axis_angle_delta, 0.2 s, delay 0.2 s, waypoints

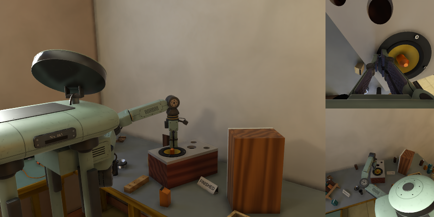R 781 87 172, 0 0 -100, -70 -72 0, 6. Base. Camera -331 -899 701, 71 67 -21, 69 -73 -3

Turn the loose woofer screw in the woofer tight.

position: 0.6 0.3 -0.2; rotation: 0.00 0.00 -1.00 53.4; gripper: 0.0
base: 0.0 0.0 0.0
